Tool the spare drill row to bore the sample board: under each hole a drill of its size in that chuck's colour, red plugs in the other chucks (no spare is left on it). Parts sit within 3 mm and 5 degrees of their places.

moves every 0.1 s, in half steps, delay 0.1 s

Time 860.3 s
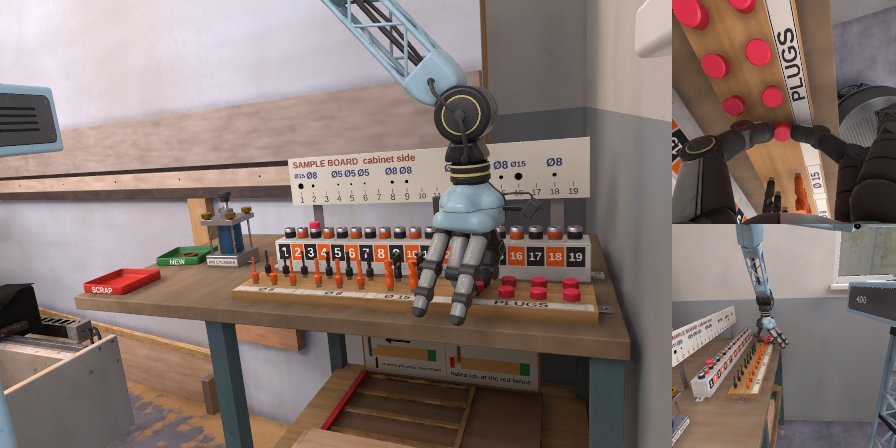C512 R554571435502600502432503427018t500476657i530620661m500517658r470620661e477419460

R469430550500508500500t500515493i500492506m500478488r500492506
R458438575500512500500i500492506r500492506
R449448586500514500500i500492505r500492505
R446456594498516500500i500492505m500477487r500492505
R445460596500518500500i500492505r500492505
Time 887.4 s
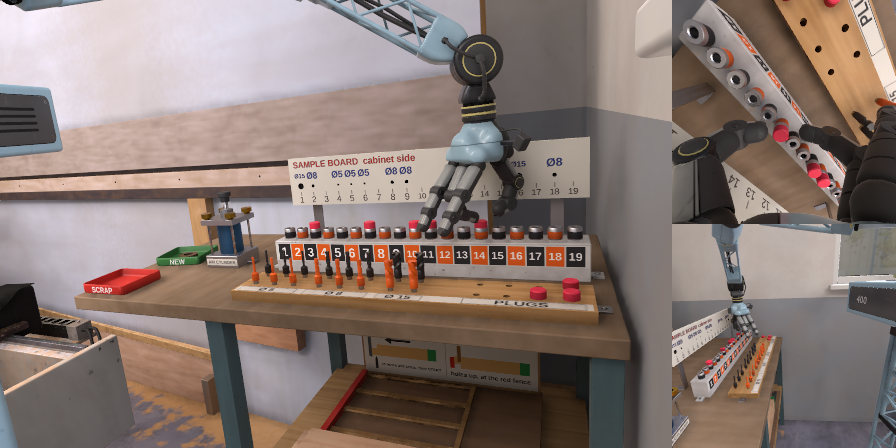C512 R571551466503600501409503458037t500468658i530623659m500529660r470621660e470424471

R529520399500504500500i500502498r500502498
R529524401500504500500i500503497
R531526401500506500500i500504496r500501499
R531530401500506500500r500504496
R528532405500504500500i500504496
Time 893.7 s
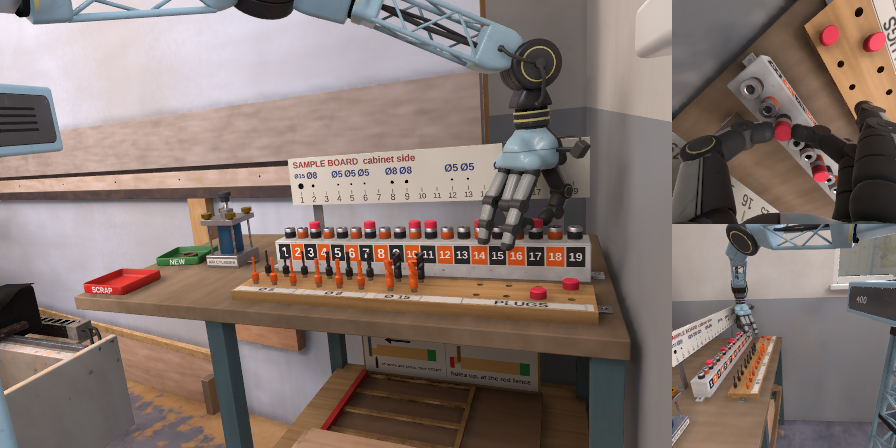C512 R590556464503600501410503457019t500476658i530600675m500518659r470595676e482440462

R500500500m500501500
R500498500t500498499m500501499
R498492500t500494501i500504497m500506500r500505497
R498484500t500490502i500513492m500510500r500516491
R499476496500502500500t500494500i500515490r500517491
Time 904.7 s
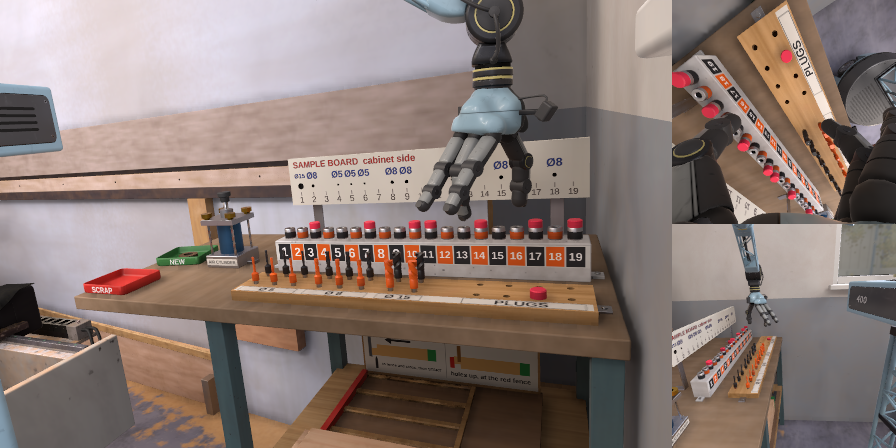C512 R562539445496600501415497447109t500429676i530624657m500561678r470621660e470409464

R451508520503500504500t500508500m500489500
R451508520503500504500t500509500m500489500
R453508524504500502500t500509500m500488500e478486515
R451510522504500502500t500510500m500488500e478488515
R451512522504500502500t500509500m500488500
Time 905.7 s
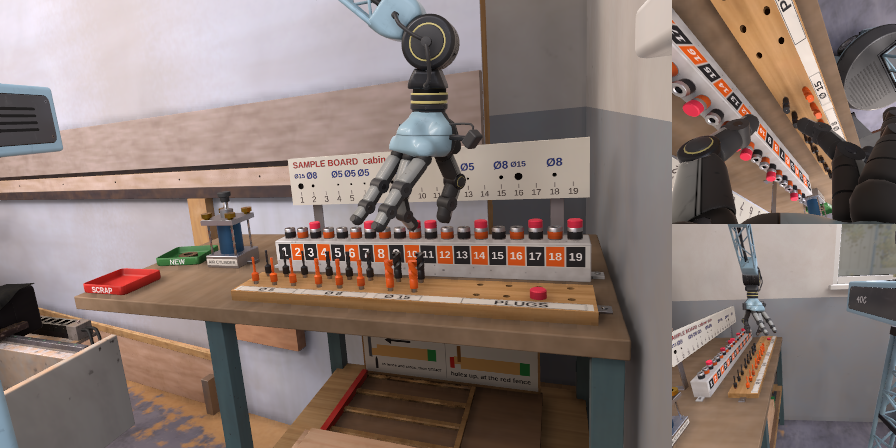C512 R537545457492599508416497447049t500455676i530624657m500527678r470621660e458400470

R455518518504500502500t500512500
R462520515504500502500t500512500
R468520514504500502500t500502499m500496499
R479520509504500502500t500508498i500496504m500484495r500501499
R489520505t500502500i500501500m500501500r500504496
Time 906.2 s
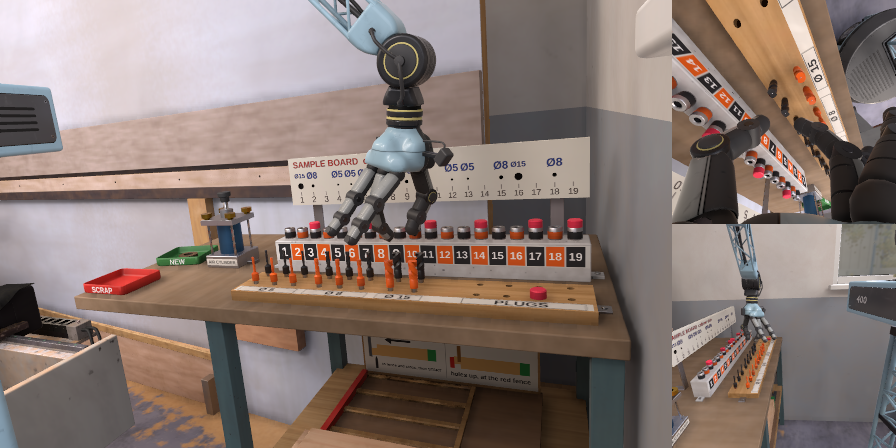C512 R527550461490599511416497447031t500468676i530624657m500522678r470621661e456398472

R496518501502500502500t500503501m500505502
R500516502502500502500t500500501m500507502
R500510500t500506498i500499501m500490497r500502498
R500506498t500503500i500501498m500501500r500503497
R500504498r500503497
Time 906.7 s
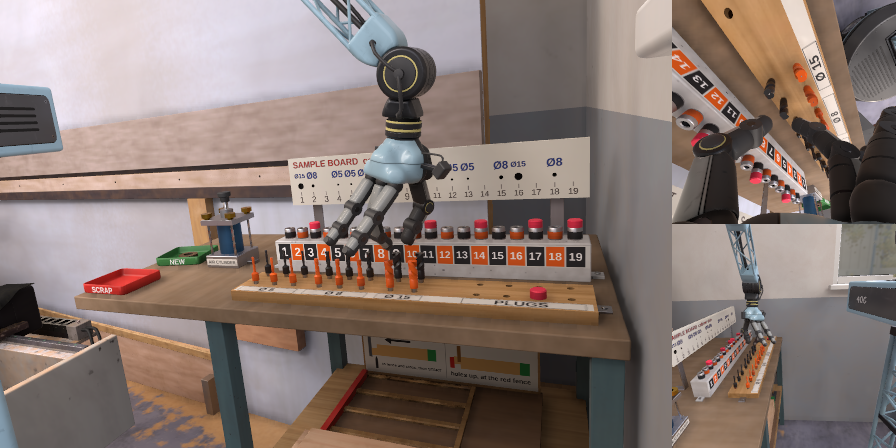C512 R526554462488598513416497446020t500474675i530623659m500517676r470619662e458401471

R500504500r500503497
Ri500503497r500506494
Ri500503497
Ri500503497
Ri500503497
R500502500t500501500i500506495m500499500
R498516498t500505500m500495500
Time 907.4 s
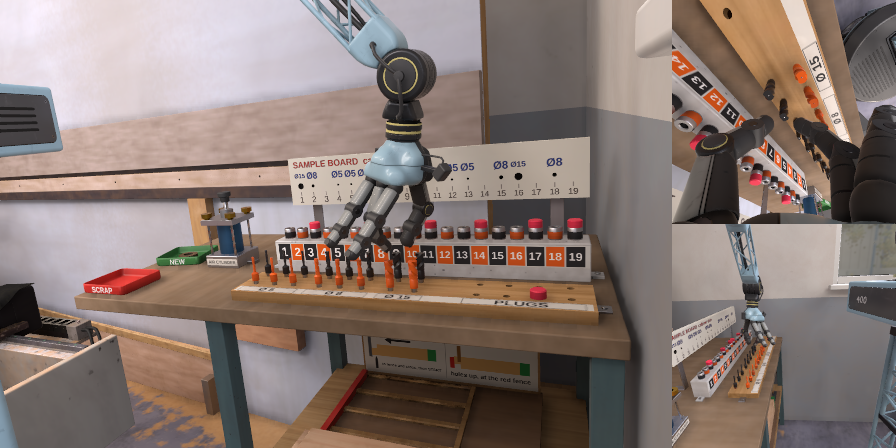C512 R526554462488598513416497447026t500474676i530618663m500524678r470619662e458401471

R498532498
R498538498t500505500m500495500e511526506
R500530500t500505500m500495500e509524505
R498518500t500505500m500495500e506514503
R500508500t500505500m500495500e504506501
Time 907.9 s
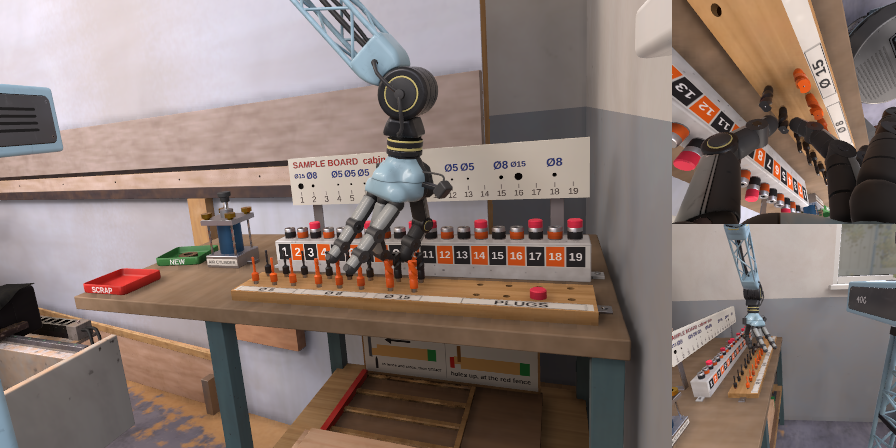C512 R526562461488598513416497446013t500480676i530625657m500517678r470619662e460406472

Rt500503499m500494498e500502502
Rt500512495i500497503m500480491r500503498
Rt500520490i500493506m500467482r500499501
R500496500t500523488i500491508m500464479r500495504
R500478500t500524488i500492506m500464479r500492506
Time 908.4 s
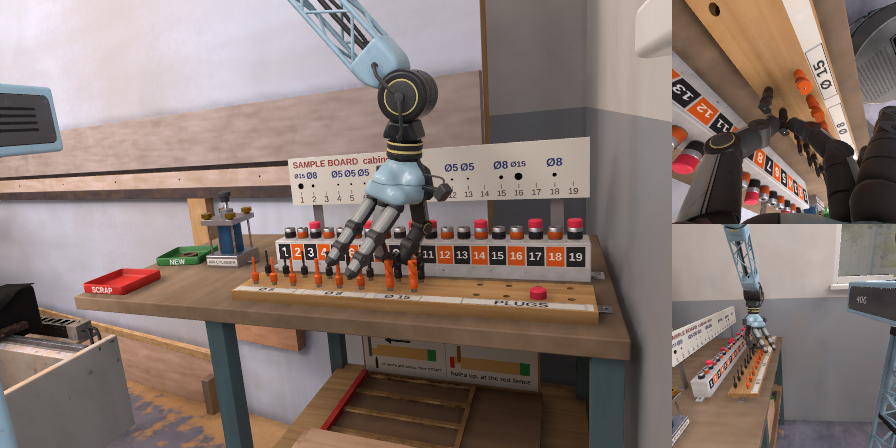C512 R526562461488598513416497447008t500483675i530620661m500514677r470619662e461407472

R496460503t500523489i500492506m500464480r500492506
R481450520i500494504r500494505
R463450540i500498501r500494504
R448454560r500497502
R436460570
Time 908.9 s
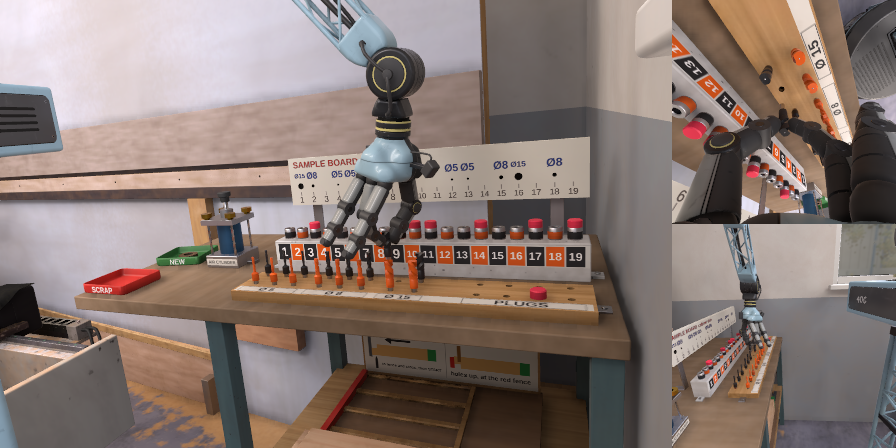C512 R521552467488598513416497447008t500484675i530605672m500514677r470607671e454399473

R432466574
R432468576i500504497
R432470576
R429472578
R429474578
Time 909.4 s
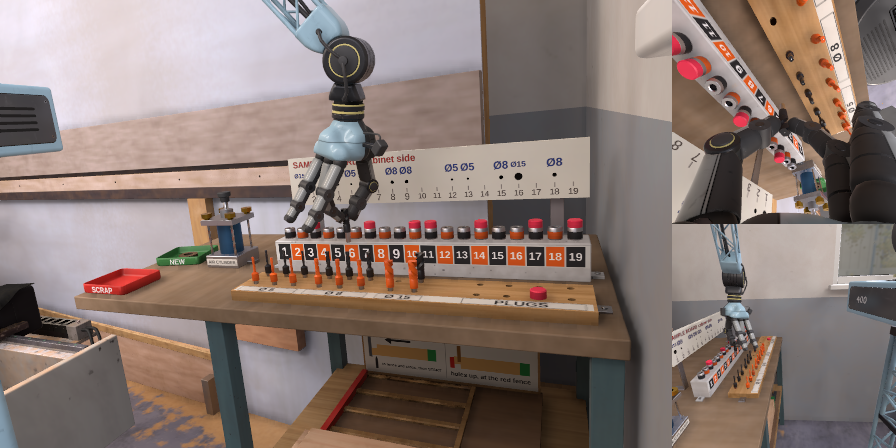C512 R504543486489599513415497447008t500484675i530602674m500514677r470605672e436390480

R429476578e428482523
R431478578e429486521
R431478578e431486517
R431482578e435488516
R432486574
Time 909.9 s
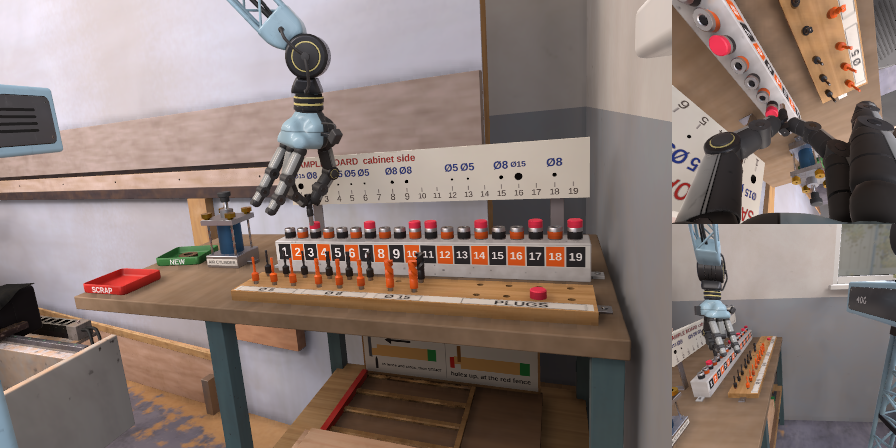C512 R486537506488599513415497447007t500484675i530602674m500514677r470605672e418385485

R443496563
R458504547
R477514525
R491516509
R500512500
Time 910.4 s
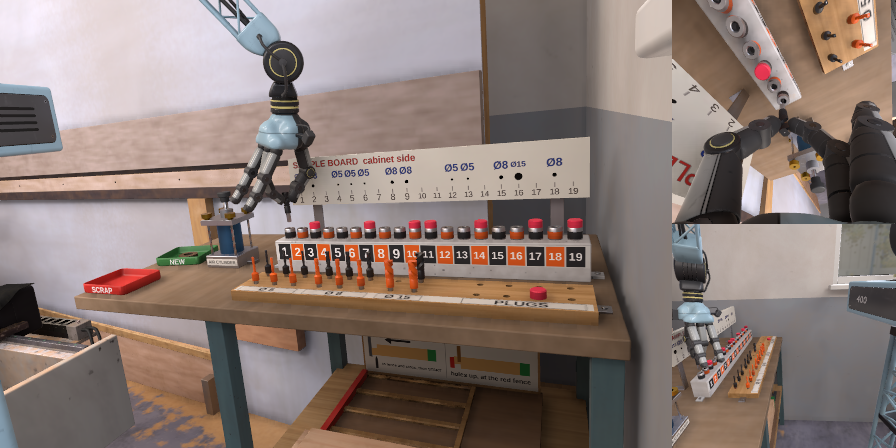C512 R474538519488599513416497447007t500484675i530601674m500514677r470605672e407384488

R502506498
hold
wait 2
R500502498
R498506498
R499508496
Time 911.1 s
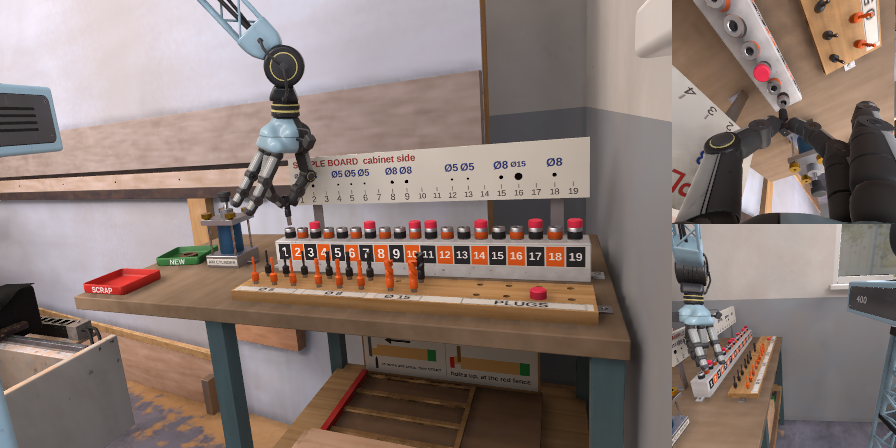C512 R475539519488598513416497447007t500484675i530601674m500514677r470606672e408386489

R500510498
R500510498
R500510500
R502510500
R502512500
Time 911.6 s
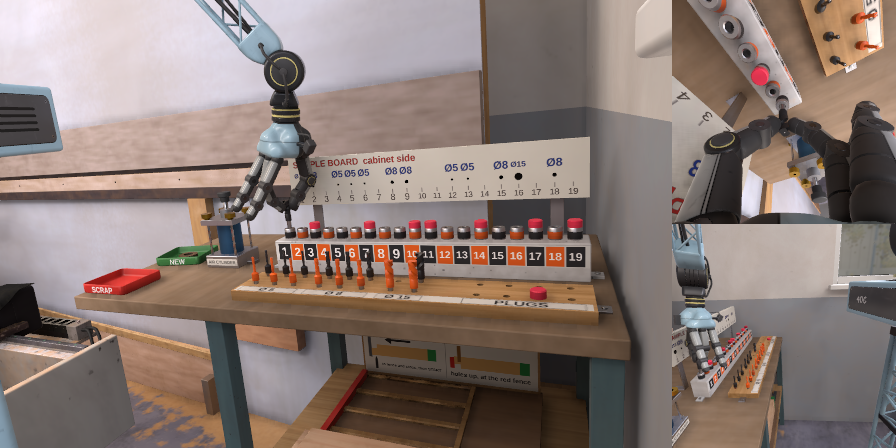C512 R474542518488598513416497447007t500484675i530601674m500514677r470606672e409387489

R502512500
R502512500
R502512500
R502510500
R500506500
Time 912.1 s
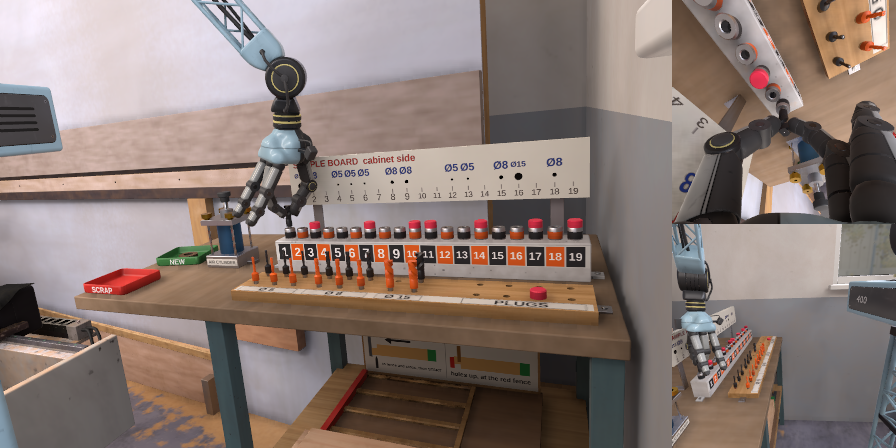C512 R475545518488598513416497446008t500484675i530601674m500514677r470606672e410389491

hold
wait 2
R500502500t500512495i500503498m500480491r500501499
R500504500t500499500i500501500m500499500r500501500
Rm500501500r500501500
hold
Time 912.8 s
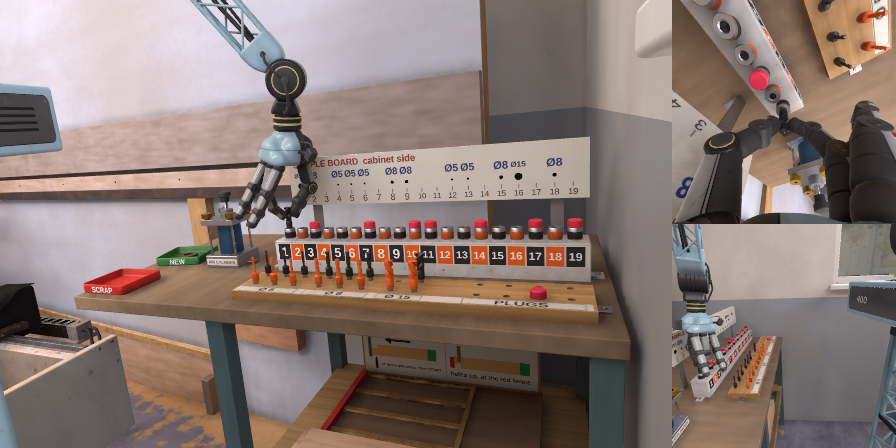C512 R475546518488598513416497447009t500483675i530601675m500515678r470604673e411390491

Rt500499500
R500500500m500500499r500501499
R500498500t500494500i500505497m500505500r500505497
R500492500t500490500i500513491m500509500r500512492
R500480498i500515489r500510493
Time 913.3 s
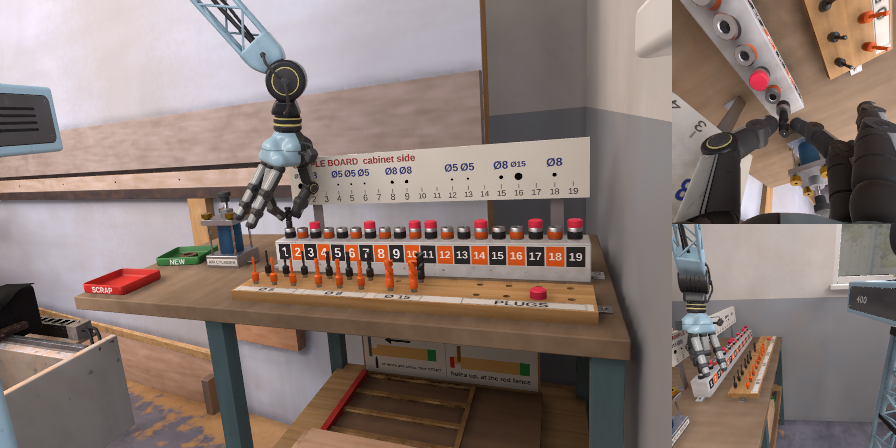C512 R475546518488598513416497447017t500479675i530605672m500519678r470606672e411390491

R505470493t500495500i500510493m500504500r500514489
R518474466500498500500i500511491r500510492
R534484436500496500500i500508493
R547494413500496500500t500500501
R552502408500496500500i500505496r500505496e551494476
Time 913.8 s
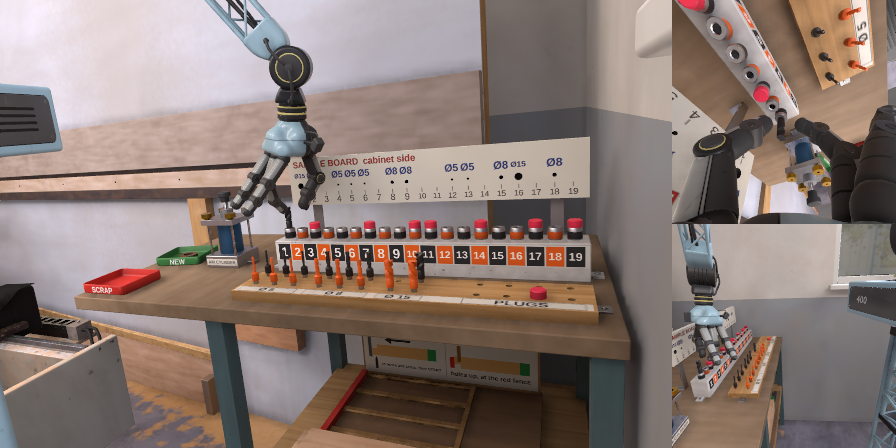C512 R480541510488598513417497445030t500472675i530620661m500525678r470618663e413385487

R550508406500494500500r500505496e555502479
R550510406500494500500r500505496
R553512404500494500500r500504496
R553514404498494500500
R550518406498494500500r500503497
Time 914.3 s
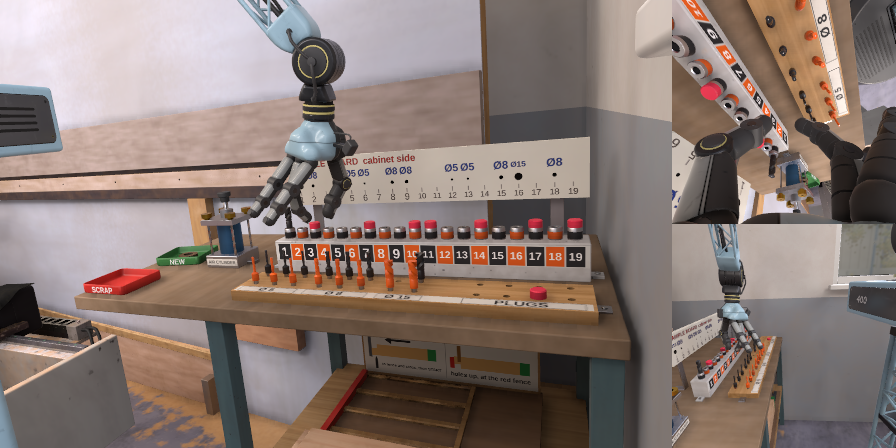C512 R493543485488598513419498441030t500472676i530624657m500525678r470622660e428384480

R550520408500494500500r500503497
R550522408500494500500
R550524412
R539528428498496500500r500503497
R529528447
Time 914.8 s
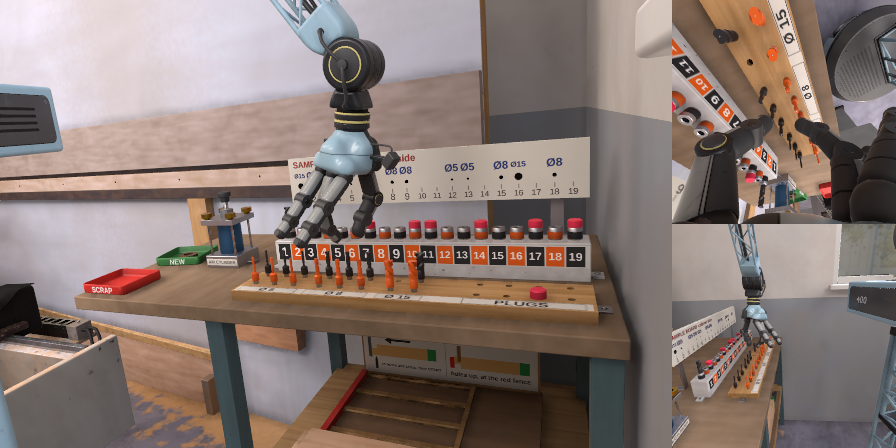C512 R506549461487598512422497437030t500472676i530625657m500525678r470620661e445388472

R516524472500498500500
R506520489r500503497
R500514498
Rr500503497
Rr500506494
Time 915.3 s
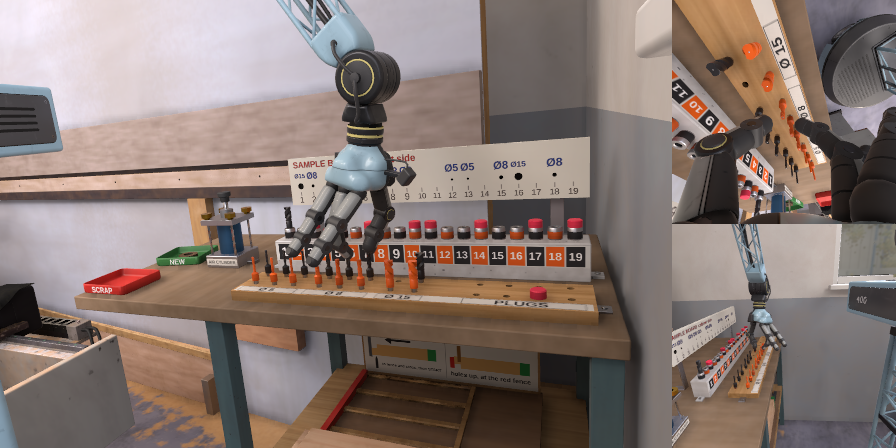C512 R509554456486598512423497436030t500472676i530625657m500525678r470618663e453393470

hold
hold
R498518502t500502500m500499501
R498538502t500506500m500496501
R500554500m500495500
R502556500t500506500m500494500e523544511
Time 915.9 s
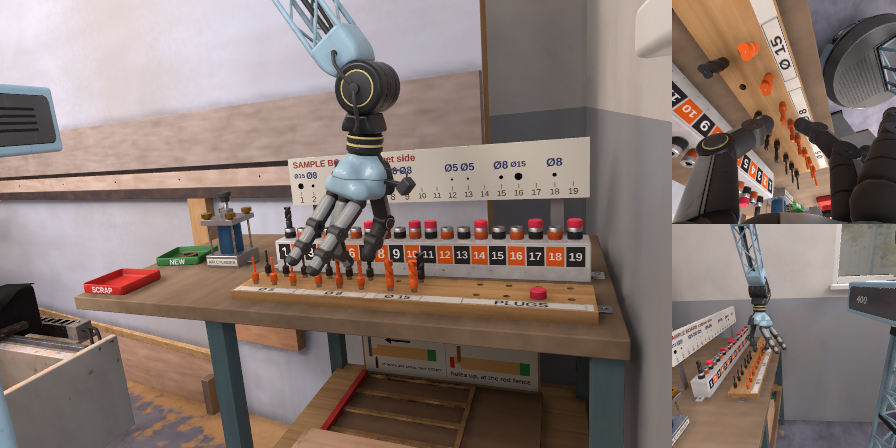C512 R509559456486598512423497436025t500475676i530625657m500523679r470619662e455396470

R500544500t500506500m500494500
R498528500t500506500m500494500
R500512498t500506500m500494500
R500504498t500503500m500494500
Rt500509496i500498502m500486494r500504496
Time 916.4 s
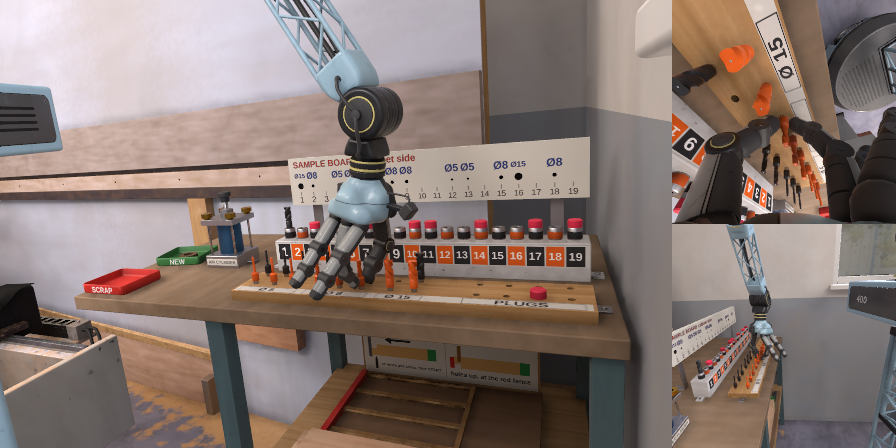C512 R509568456486598512423497436011t500482676i530625657m500516679r470619662e459403472

Rt500517491i500494505m500472485r500501499
Rt500525487i500493506m500463477r500497502
R500496500t500524488i500492506m500464479r500495504
R500478500i500492506m500463479r500495504
R498458504i500492506r500497502
